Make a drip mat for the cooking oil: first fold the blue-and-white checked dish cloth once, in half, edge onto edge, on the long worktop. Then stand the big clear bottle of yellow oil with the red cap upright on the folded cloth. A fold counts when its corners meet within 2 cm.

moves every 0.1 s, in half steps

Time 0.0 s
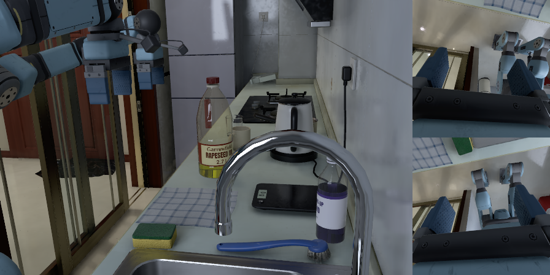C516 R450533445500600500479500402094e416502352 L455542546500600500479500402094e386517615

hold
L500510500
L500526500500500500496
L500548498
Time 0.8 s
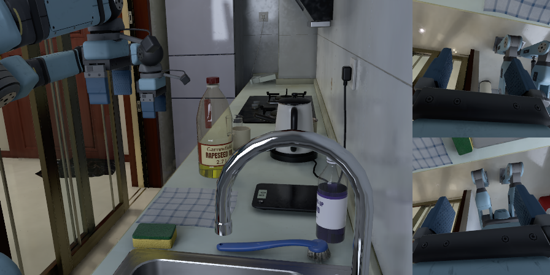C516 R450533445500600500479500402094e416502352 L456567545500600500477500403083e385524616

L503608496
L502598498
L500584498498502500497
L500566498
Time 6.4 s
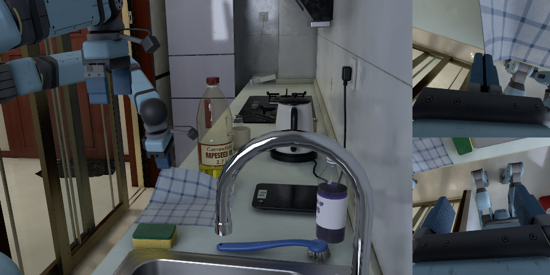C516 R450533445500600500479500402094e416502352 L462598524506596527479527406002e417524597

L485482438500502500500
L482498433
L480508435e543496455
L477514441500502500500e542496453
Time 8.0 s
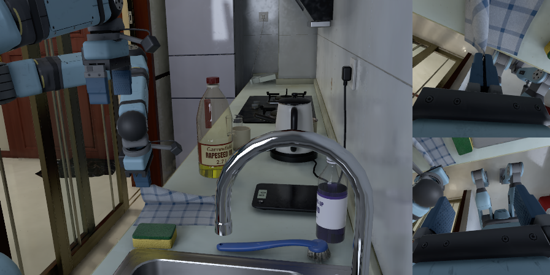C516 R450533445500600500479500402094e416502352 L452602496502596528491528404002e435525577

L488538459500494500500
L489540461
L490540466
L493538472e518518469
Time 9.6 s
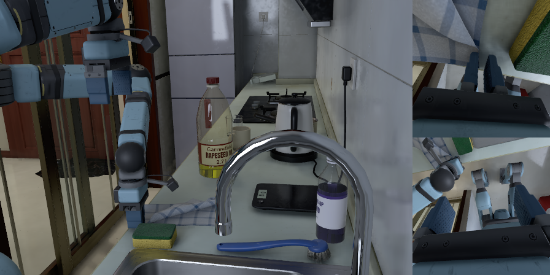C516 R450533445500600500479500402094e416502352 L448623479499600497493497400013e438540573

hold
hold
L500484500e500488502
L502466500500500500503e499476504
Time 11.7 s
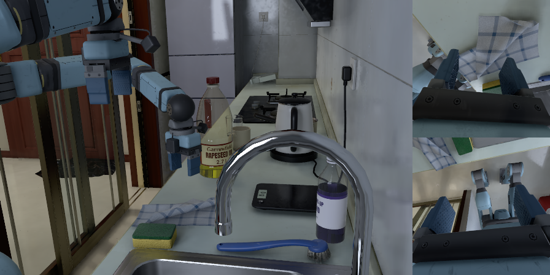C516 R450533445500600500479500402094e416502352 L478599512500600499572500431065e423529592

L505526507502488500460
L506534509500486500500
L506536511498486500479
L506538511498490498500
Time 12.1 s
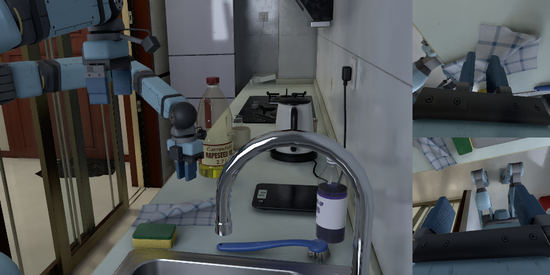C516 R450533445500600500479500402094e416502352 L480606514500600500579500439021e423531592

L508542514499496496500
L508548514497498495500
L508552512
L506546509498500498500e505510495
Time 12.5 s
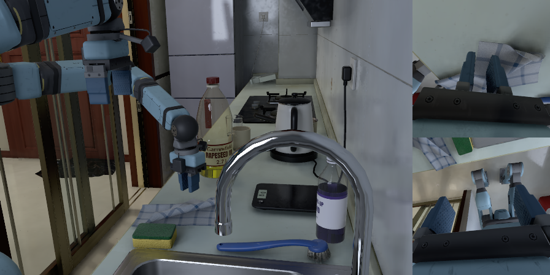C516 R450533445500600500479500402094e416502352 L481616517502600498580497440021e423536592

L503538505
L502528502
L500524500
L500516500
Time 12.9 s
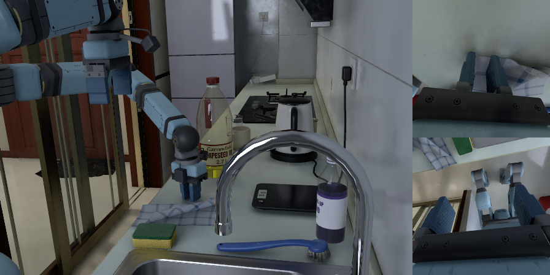C516 R450533445500600500479500402094e416502352 L482623518503600498580496440021e424537591

hold
hold
hold
L503504496498500500490
L507502495
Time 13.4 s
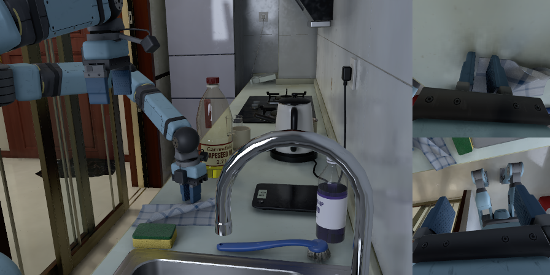C516 R450533445500600500479500402094e416502352 L482624518503600497580496440021e424538591

hold
hold
L498504502502500502500
L498502502505500505500
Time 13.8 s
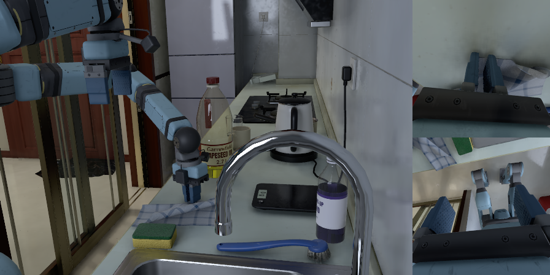C516 R450533445500600500479500402094e416502352 L483624517503600497580496440012e424538591

L498502502510500512500
L500500500514500521497
L500500500517500526500
L502502500520500524495
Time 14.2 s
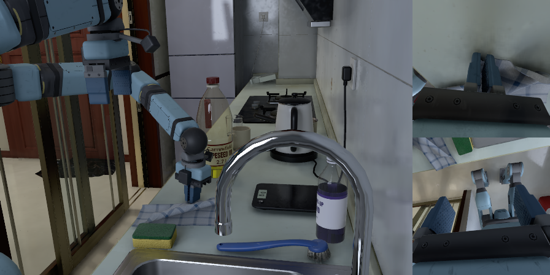C516 R450533445500600500479500402094e416502352 L483623517490599507580512441007e429537585

L502502498516500521500
L505504497513500517500
L505504497508500510500e519494475
L500504500503500505500
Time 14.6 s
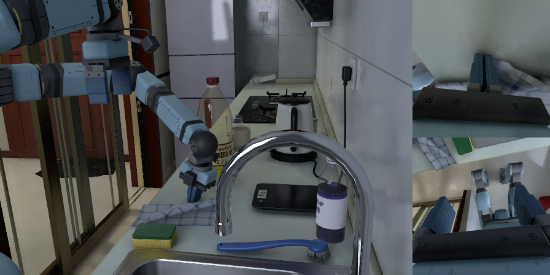C516 R450533445500600500479500402094e416502352 L483623517478596517577527443002e435537578

L500504500
hold
hold
hold
L499490496500506500500
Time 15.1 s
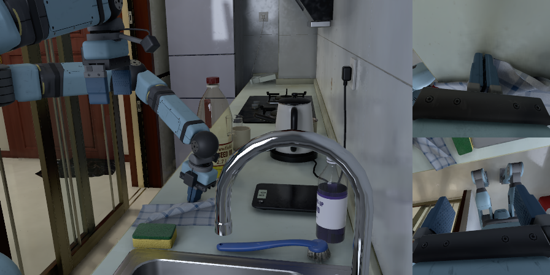C516 R450533445500600500479500402094e416503352 L483623516478596517577528443002e435537578

L500470490500514500500
L503450482500522500500
L507438475500528500500
L510438467500532500500
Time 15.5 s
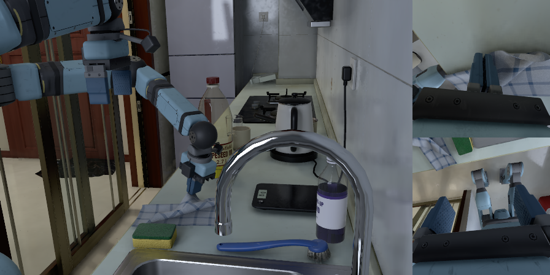C516 R450533445500600500479500402094e416503352 L484613513481596520567528431002e436533577

L515442462500534500500
L521450455500540500500e521474467
L524462450500544500500e524476460
L522480447500546500500e525484456
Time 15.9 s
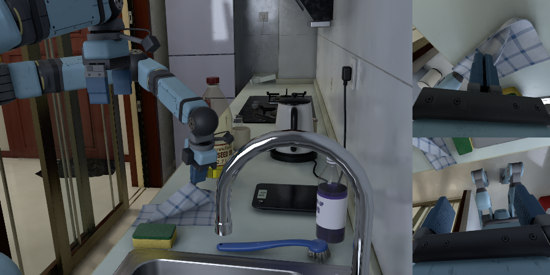C516 R450533445500600500479500402094e416502352 L488602503487596525544528414002e440528570

L520496449500546500500
L518502459500538500500
L512504472500526500500
L505502485
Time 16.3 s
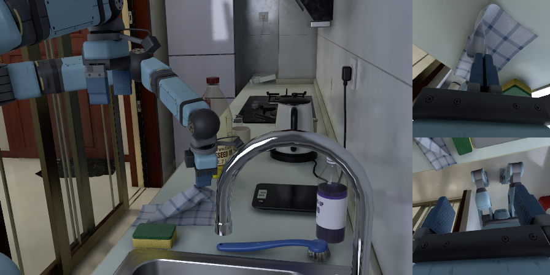C516 R450533445500600500479500402094e416502352 L492602494495596527517528406002e444527562

L501500494498504500500
L500500500
L500502502500500500500
L500502498500502500500
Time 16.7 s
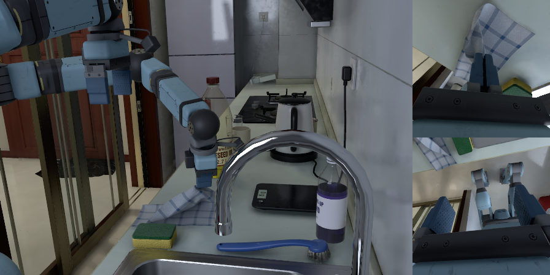C516 R450533445500600500479500402094e416502352 L492602493495596527516527405002e444527562

L506508489500510500500
L512516478500520500500
L518522471500528500500
L523526468500530498500
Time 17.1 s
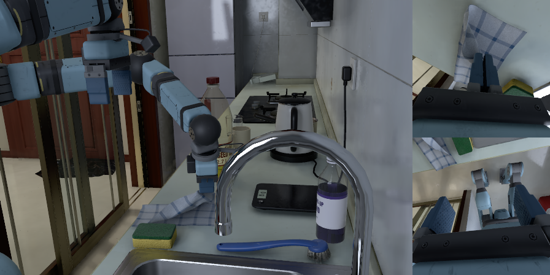C516 R450533445500600500479500402094e416502352 L495605489499596527503527404002e446529558

L523532468500520498500e516508460
L524534470500508500500e516514458
L521536474
L516538479
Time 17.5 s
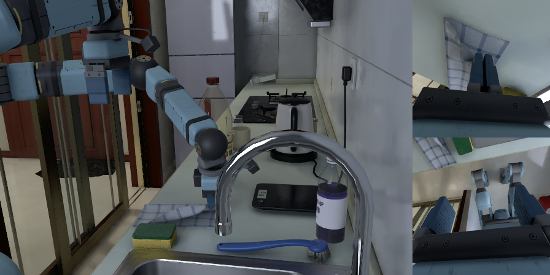C516 R450533445500600500479500402094e416502352 L500612482501596528493528404002e449533549

L509534483
L505530487
L502526490
L500526492498500500511
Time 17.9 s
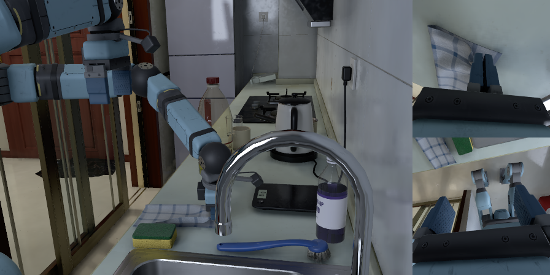C516 R450533445500600500479500402094e416502352 L501619479502596527493527404002e451537545

L501516496486500499500
L501506496473500501500
L499504494469500502500e486510540
L498506487467500502500
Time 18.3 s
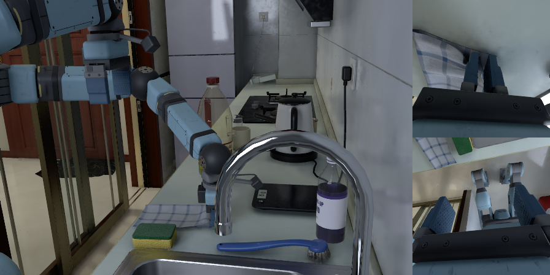C516 R450533445500600500479500402094e416502352 L501622478501599511494511401013e449540550

L499502482471500503500
L499502482479500502500
L498502489488500500500
hold
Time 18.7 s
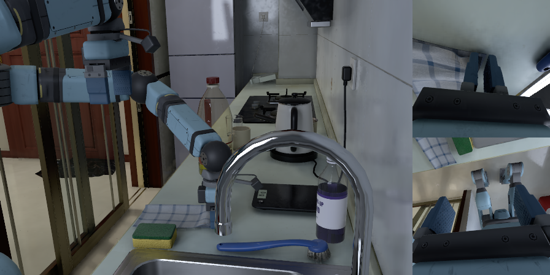C516 R450533445500600500479500402094e416502352 L501623474500600495493495400013e447543555

L500500500
hold
L500498500
L500482500
L500462502
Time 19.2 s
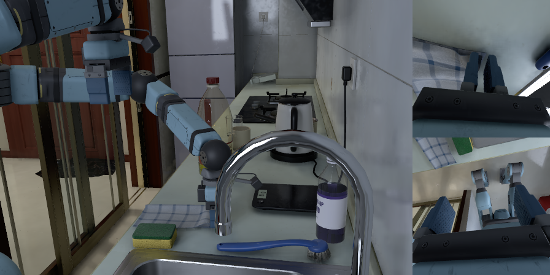C516 R450533445500600500479500402094e416502352 L501621474500600495493495400013e447543555

L498440510e497466516
L493422523e490456531
L485414544500500498500e480454551
L480414563
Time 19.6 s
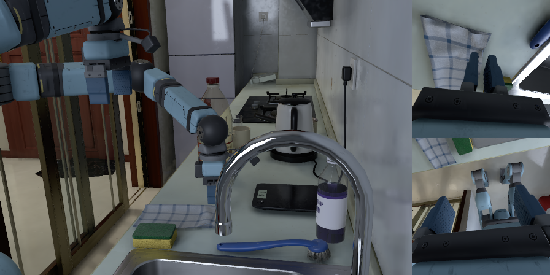C516 R450533445500600500479500402094e416502352 L499605480501600495493495400013e444534563

L478416573501500496500
L477416575
L475420577503500496500e452462568
L475420577503500496500
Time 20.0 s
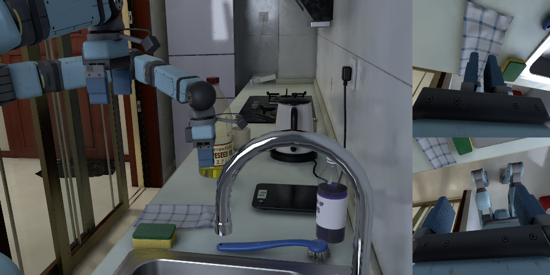C516 R450533445500600500479500402094e416502352 L494586496504600495493496400013e434526579

L477418577501498496500
L477420577
L477418577503500496500
L477418577503500496500
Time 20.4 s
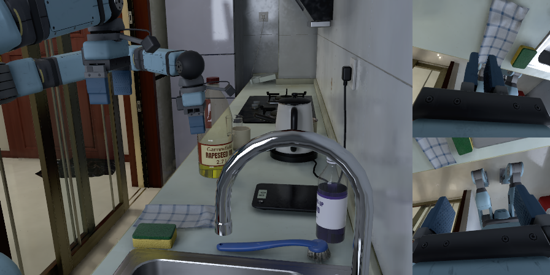C516 R450533445500600500479500402094e416502352 L489568513508600496494497400013e422521593

L477418577501500496500e444484546
L477420577501500496500e445486542
L477420577e448490537
L479420577503500496500e451496533
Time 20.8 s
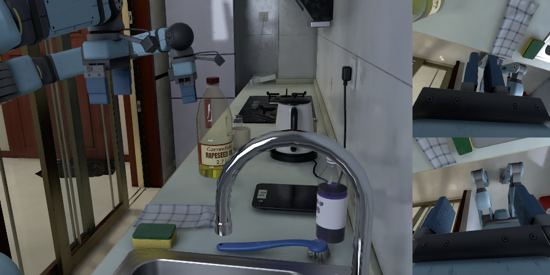C516 R450533445500600500479500402094e416502352 L484550531510599497494497400013e409519603

L482426580e451498531
L488436585503498496511
L496454583501498496500
L504470576501500496534
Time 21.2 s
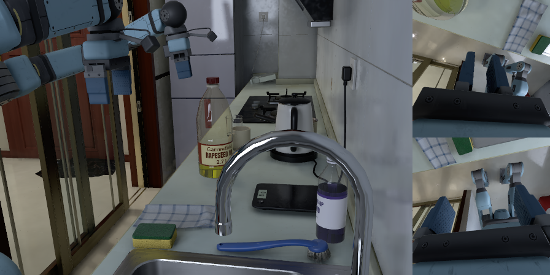C516 R450533445500600500479500402094e416502352 L481536549514599498494498400024e399520609

L511482571
L513490568502500498525
L517500569503500496500
L522506567501500496513
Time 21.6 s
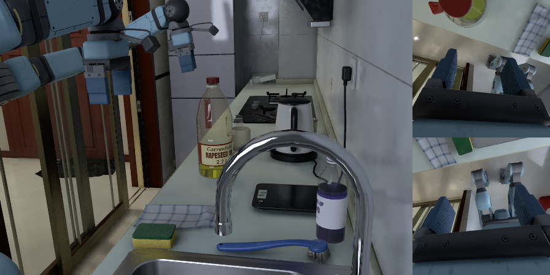C516 R450533445500600500479500402094e416502352 L484533565516599499494500400069e394522612

L518508556500498498500
L513508539
L509504518500500498500
hold
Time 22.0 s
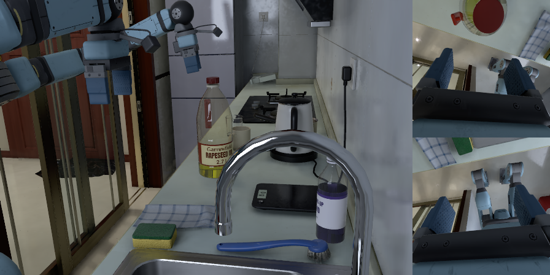C516 R450533445500600500479500402094e416502352 L487535574517599499495500400080e393523613

L500500500
hold
L502502500
L516506499e511490494
L533512498500500500495e520488490
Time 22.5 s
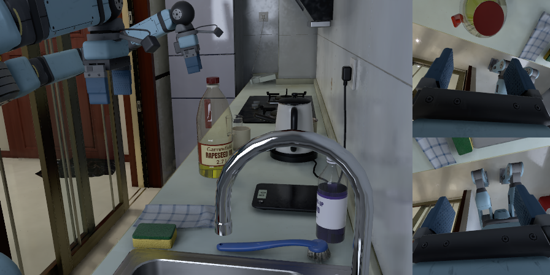C516 R450533445500600500479500402094e416502352 L487535574517598499494500400080e394522612

L550522495e534488482
L558534497500500500487e539490479
L549540497
L533542498500500500493
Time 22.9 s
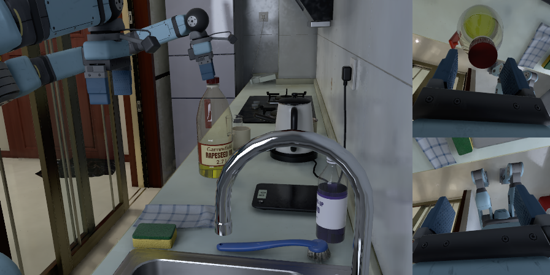C516 R450533445500600500479500402094e416502352 L498541573517599499494500400067e401521608

L518538499
L509534498
L504520499
hold
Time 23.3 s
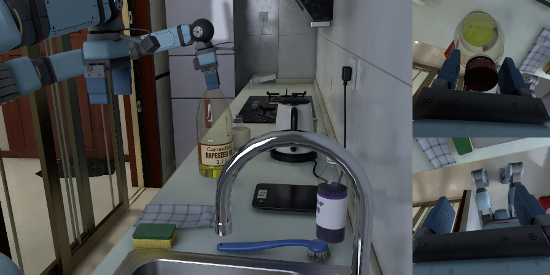C516 R450533445500600500479500402094e416502352 L502549573517599498494499400060e402522608

hold
L498498500500500500460
L500500500500500500460
L500500500500500500460
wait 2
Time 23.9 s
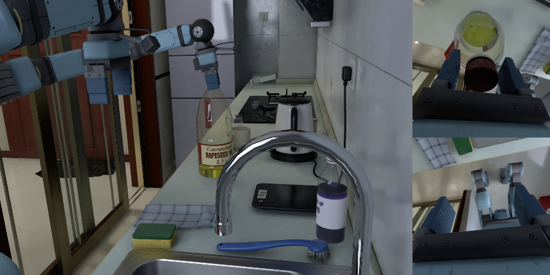C516 R450533445500600500479500402094e416502352 L502549573517599499494499400060e402522608

hold
hold
L500500500500500500460
L500500500500500500490
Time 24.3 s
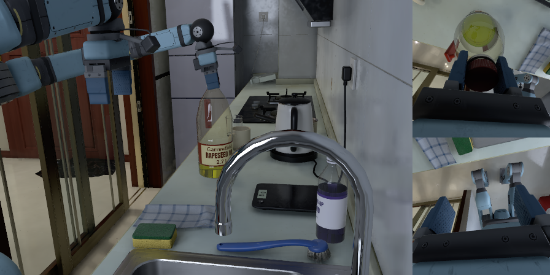C516 R450533445500600500479500402094e416502352 L502549573517599498494499400041e402522608

L500500500500500500490
L500498500500500500490
L500484500
L500470500
L500458500
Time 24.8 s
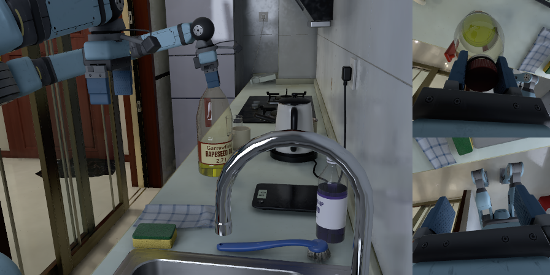C516 R450533445500600500479500402094e416502352 L502547573517599498494499400041e402522607

L498454498500500498500
L496470497
L498486500
hold
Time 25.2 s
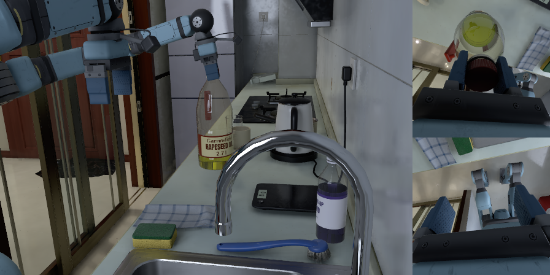C516 R450533445500600500479500402094e416502352 L502542573517599499494500400041e403520607

L498494500
hold
hold
L498492498
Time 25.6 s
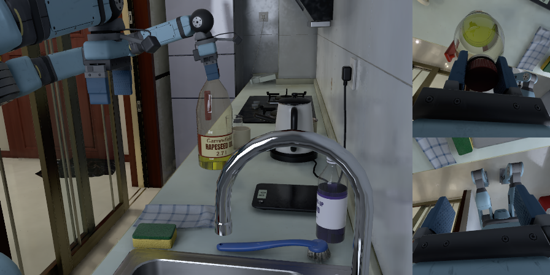C516 R450533445500600500479500402094e416502352 L502542573517598499494500400041e403520607

L496492497
hold
hold
hold
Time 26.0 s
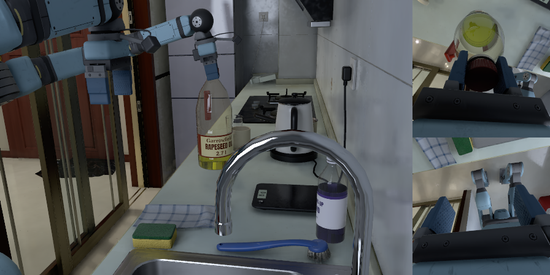C516 R450533445500600500479500402094e416502352 L502541573517598499494500400041e403520607

hold
L494488487
L489480471
L485476452
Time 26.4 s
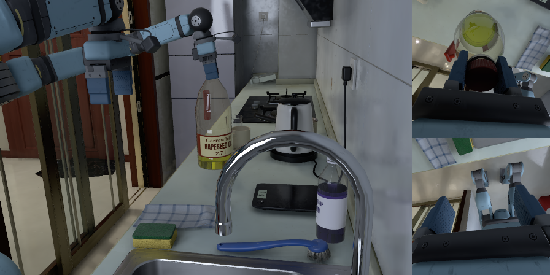C516 R450533445500600500479500402094e416502352 L501540570517598499494500400041e403520607

L480478437e507486493
L476484422e510486492
L472488413e516492489
L472494411e517488487
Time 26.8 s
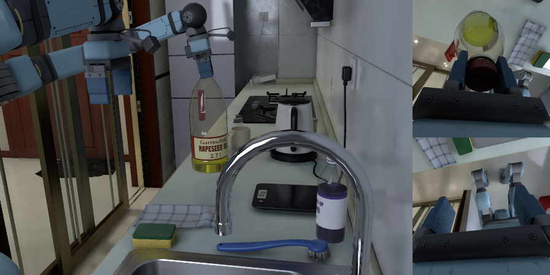C516 R450533445500600500479500402094e416502352 L496538553518598499494500400041e406518605

L472496413
L470494411
L470494411
L472494411
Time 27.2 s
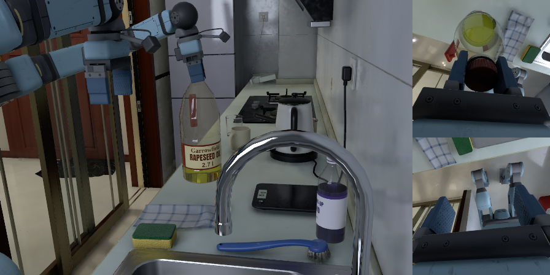C516 R450533445500600500479500402094e416502352 L490538534517598499494500400041e411516601

L472494411e532480472
L472496411e532478470
L470496411e535482466
L470494411e536482462
